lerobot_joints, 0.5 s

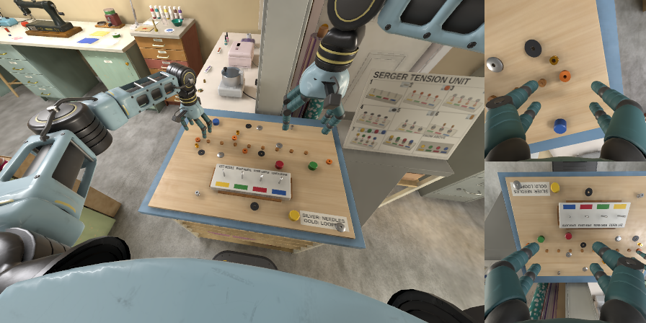R joints 124 32 -104 98 119 -91 -27, 444 -97 286, 0 0 -100, 0 100 0, 76, tips 19 -45 130, 19 47 131, -19 47 131, -19 -48 131. L joints 80 37 -86 64 -96 85 97, 588 271 70, -1 0 -100, 34 94 0, 76, tips 19 45 130, 19 -47 131, -19 -47 131, -19 47 131. Torso joints 720. Base. Head 9 56. Camera 125 11 558, 55 8 -83, 15 -99 0
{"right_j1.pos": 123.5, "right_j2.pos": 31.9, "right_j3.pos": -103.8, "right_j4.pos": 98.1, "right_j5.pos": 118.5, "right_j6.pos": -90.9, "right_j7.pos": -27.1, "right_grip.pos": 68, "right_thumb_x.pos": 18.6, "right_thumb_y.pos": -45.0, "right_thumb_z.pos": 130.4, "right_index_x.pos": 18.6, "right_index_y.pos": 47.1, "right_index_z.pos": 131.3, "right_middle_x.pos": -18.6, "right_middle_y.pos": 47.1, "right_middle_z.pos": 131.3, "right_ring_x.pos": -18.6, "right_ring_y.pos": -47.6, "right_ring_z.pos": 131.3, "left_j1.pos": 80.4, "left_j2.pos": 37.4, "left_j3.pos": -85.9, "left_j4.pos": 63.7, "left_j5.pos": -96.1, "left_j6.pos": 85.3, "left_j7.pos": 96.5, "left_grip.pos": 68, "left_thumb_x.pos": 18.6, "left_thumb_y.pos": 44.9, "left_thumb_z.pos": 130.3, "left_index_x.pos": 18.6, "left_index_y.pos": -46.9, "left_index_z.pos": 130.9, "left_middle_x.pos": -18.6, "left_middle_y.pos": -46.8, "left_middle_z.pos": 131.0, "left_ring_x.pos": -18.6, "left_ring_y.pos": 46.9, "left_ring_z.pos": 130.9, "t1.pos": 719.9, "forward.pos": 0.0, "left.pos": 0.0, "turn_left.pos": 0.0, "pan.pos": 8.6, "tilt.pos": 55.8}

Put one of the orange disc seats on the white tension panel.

{"right_j1.pos": 113.9, "right_j2.pos": 41.2, "right_j3.pos": -112.6, "right_j4.pos": 97.3, "right_j5.pos": 106.9, "right_j6.pos": -81.8, "right_j7.pos": -38.7, "right_grip.pos": 30, "right_thumb_x.pos": 18.6, "right_thumb_y.pos": -23.2, "right_thumb_z.pos": 109.1, "right_index_x.pos": 18.6, "right_index_y.pos": 25.5, "right_index_z.pos": 109.9, "right_middle_x.pos": -18.6, "right_middle_y.pos": 25.5, "right_middle_z.pos": 109.9, "right_ring_x.pos": -18.6, "right_ring_y.pos": -25.0, "right_ring_z.pos": 109.9, "left_j1.pos": 77.2, "left_j2.pos": 36.4, "left_j3.pos": -86.8, "left_j4.pos": 62.0, "left_j5.pos": -97.2, "left_j6.pos": 81.2, "left_j7.pos": 96.1, "left_grip.pos": 32, "left_thumb_x.pos": 18.6, "left_thumb_y.pos": 26.2, "left_thumb_z.pos": 110.7, "left_index_x.pos": 18.6, "left_index_y.pos": -24.7, "left_index_z.pos": 109.8, "left_middle_x.pos": -18.6, "left_middle_y.pos": -24.7, "left_middle_z.pos": 109.8, "left_ring_x.pos": -18.6, "left_ring_y.pos": 24.7, "left_ring_z.pos": 109.8, "t1.pos": 719.3, "forward.pos": 0.0, "left.pos": 0.0, "turn_left.pos": 0.0, "pan.pos": 8.6, "tilt.pos": 55.8}
